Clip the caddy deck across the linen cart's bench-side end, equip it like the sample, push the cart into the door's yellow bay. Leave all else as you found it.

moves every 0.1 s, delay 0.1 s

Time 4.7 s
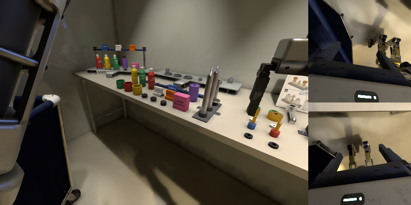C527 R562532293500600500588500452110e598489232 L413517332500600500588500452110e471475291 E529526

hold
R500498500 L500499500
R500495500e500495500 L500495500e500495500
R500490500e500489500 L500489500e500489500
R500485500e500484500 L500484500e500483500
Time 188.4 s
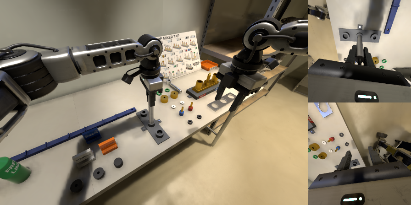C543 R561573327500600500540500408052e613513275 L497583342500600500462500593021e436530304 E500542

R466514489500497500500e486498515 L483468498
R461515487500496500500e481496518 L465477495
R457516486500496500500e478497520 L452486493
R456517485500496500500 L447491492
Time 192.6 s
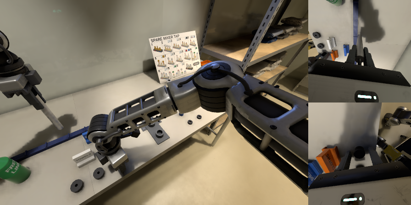C542 R467620296500600500567500426052e533535301 L401574328500600500462500593021e377529260 E500542

R500500500500499500460
R500500500500500500463
hold
R500497500 L500497500
R500492500 L499493500500501500500
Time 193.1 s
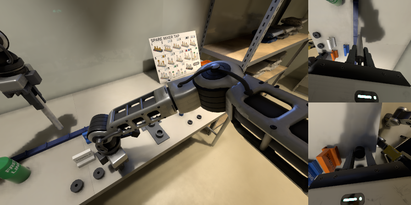C542 R467620296500600500567500426030e533535301 L401574328500600500462500593021e377529260 E500542

R501483502 L498485501500502500500
R502473505500501500500 L497477501500504500500
R506465512499503500500 L497470501500505500500
R511463521499506500500 L496464501500506500500
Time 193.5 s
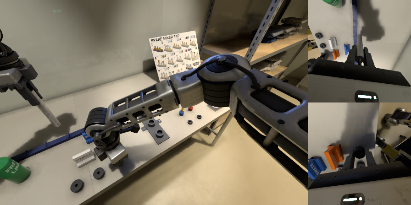C542 R468612297500600500567500426030e535531301 L400568328500600500465500594021e377527261 E500542

R515463528500507500500 L495460501500506500500
R516464531500507500500 L494459502500506500500
R515465531500507500500 L494458501500507500500e506480506
R515465531500508499500 L495458501500507500500e507475505
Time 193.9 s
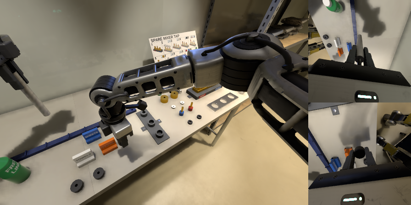C542 R474596308500600500560500420030e543523303 L398552328500600500474500597021e379523264 E500542

R516464531500508499500 L495458502500507500500e509470504
R516465531500507500500 L494460502500506500500e511464502
R515467530500507500500 L494463501500505500500e511466498
R513470527501507500500 L495467500500505501500e512469499
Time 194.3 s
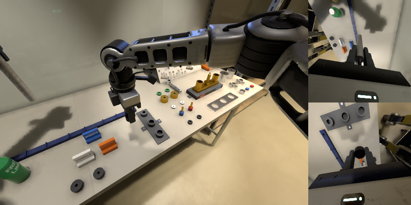C542 R481580322500600499550499413030e549516303 L395533329500600500484500599021e383510265 E500542

R510476521501505500500 L496474501500504501500e512474499
R507484514500503500500 L498483501500503500500e508484499
R504492507 L499491500e504492500
L500496500
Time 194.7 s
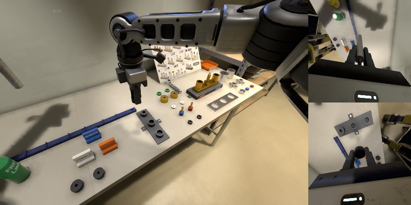C542 R485570331500600500543500410030e551512302 L394522329500600500490500600021e387499265 E500542

R500500500
hold
hold
hold
hold
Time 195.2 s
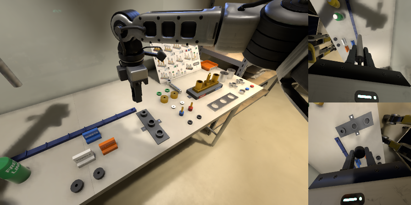C542 R486569332500600500543500410030e551512302 L394521329500600500491500600021e388498265 E500542

L499500500
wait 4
B500500503
B500500508
B500500513
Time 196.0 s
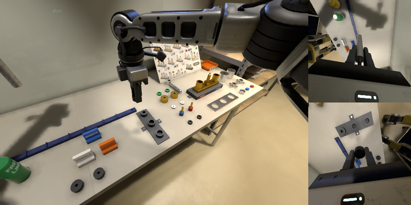C543 R485569332500600500543500410030e551512302 L393521329500600500491500600021e388498265 E500542

L500500499 B500500517
B500500521
B500500526
B500500530
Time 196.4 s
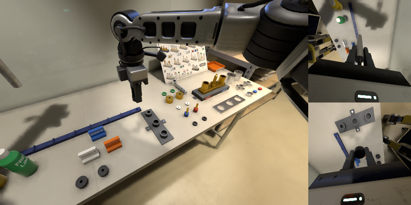C542 R485569332500600500543499410030e551512302 L393522329500600500491500600021e388498265 E500542

L499499499 B500500533
B500500537
B500500541
R499500500 B500500545
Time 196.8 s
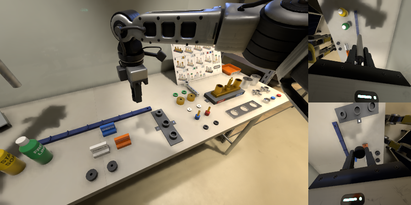C543 R485569332500600500543499410030e551512302 L393521329500600500491500600021e388498265 E500542

B500500549
B500500552
B500500555
B500500559
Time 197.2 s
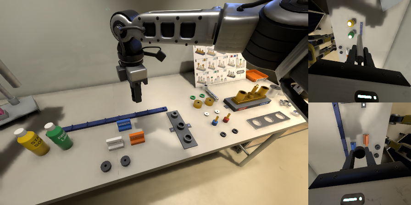C543 R485569332500600499543499410030e549512303 L393522329500600500491500600021e387498262 E500542

B500500562
B500500565
B500500567
B500500570
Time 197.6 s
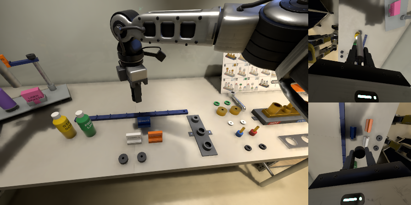C543 R485569332500600499543499410030e551512302 L393522329500600500491500600021e388498265 E500542

B500500572
L499500499 B500500575
B500500577
B500500579
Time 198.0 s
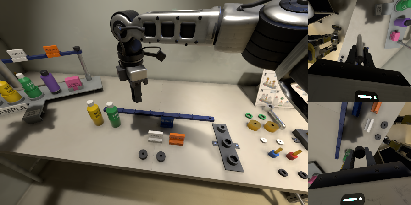C543 R485569332500600499543499410030e551512302 L393522329500600500491500600021e388499265 E500542

B500500580
B500500581
B500500583
R499500499 B500500584
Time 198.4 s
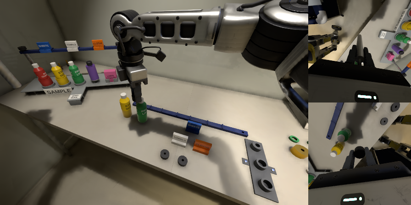C543 R485569332500600499543499410030e551512302 L393522329500600500491500600021e388499265 E500542

B500500585
B500500585
B500500586
B500500586
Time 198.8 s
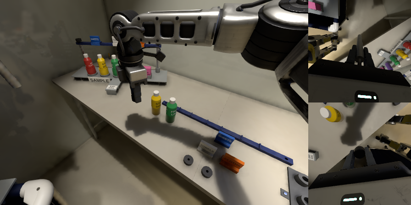C543 R485569332500600499543499410030e550512302 L393522329500600500491500600021e388499265 E500542

B500500586
B500500585
B500500585
B500500584
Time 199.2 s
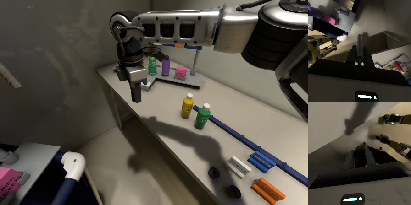C543 R485569332500600499543499410030e550512302 L393522329500600500491500600021e388499265 E500542

B500500584
B500500583
B500500581
B500500579
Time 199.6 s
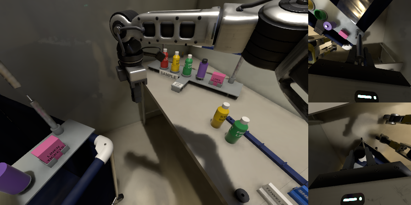C543 R485569332500600499543499410030e550512302 L393522329500600500491500600021e388499265 E500542

R501499500 B500500578
B500500576
B500500574
R500500500 B500500571
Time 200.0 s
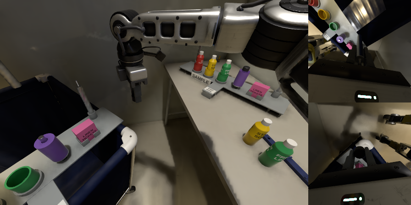C543 R485569332500600499543499410030e551512302 L393522329500600500491500600021e388499265 E500542

L501499500 B500500569
B500500566
B500500563
B500500560
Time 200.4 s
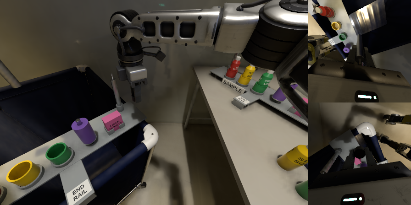C543 R485569332500600500543499410030e548512303 L393522329500600500491500600021e386499262 E500542

R501500500 B500500557
B500500554
B500500551
B500500547
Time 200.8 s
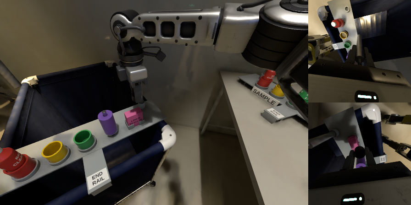C542 R485569332500600500543499410030e549512303 L393522329500600500491500600021e387499262 E500542

B500500543
B500500539
L501499501 B500500536
B500500532
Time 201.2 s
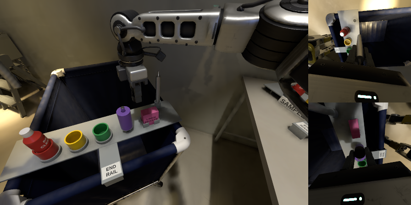C542 R485569332500600500543499410030e551512302 L393522329500600500491500600021e388499265 E500542

B500500528
R501500500 B500500523
B500500519
B500500515
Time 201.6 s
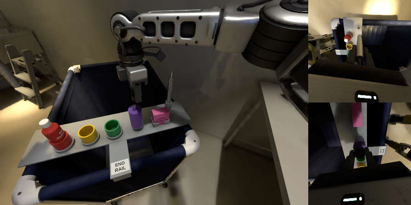C542 R485569332500600500543499410030e551512302 L393522329500600500491500600021e388498265 E500542

L501500500 B500500511
B500500506
hold
hold
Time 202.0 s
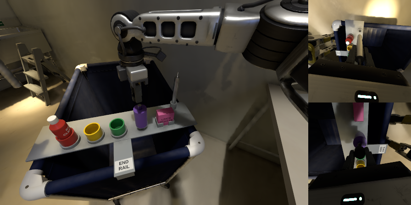C542 R485569332500600500543499410030e551512302 L393522329500600500491500600021e388498265 E500542

hold
L500499500
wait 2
L500500500
R501501500 L500505500
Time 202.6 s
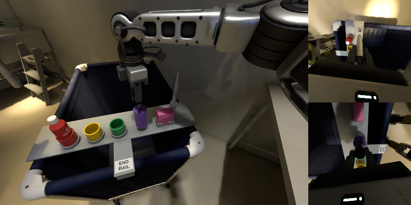C542 R485569332500600500543500410030e551512302 L393522329500600500491500600021e388498265 E500542

R502502500500501500500 L501513500e496503496
R503502500 L501525500e493505493
R503502500 L501535501e490511492
R503502500500501500500 L501544501500501500500
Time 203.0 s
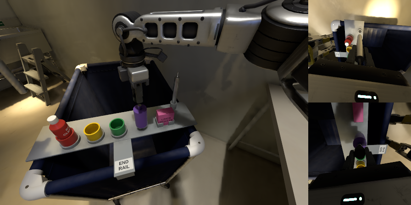C542 R486570332500600500542500409030e552512302 L394530329500600500491500600021e386500263 E500542

R502502500 L501549502
R501503500 L502550502
R501504500 L502548501
R501505500 L502542500
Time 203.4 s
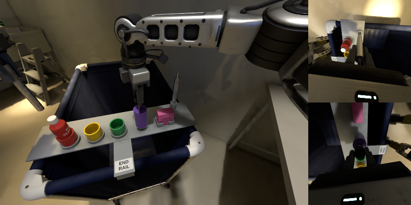C542 R487571332500600500541500409030e553512302 L395552330500600499492501600021e381508261 E500542

R500505500 L501535500500501500500
R500505500 L500525500
R500504500 L500516500
L501507500
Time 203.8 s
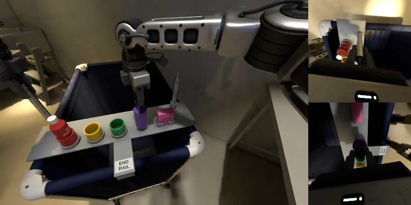C543 R487573332500600499541499409030e553513302 L395565330500600500493500600021e379514260 E500542

hold
R500500500
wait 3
R500503500501500500500 L500502500
R500506500 L500505500501500500500
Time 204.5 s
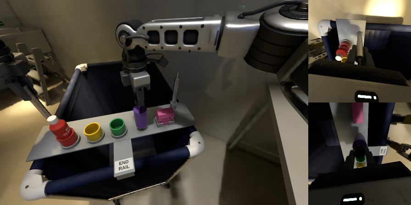C542 R487574332500600500541499409030e553514302 L395567330500600500492500600021e379515260 E500542

R500507500 L500507499
R500507500500500501500 L500506499
R500506500 L501506500
R500505500 L501505500
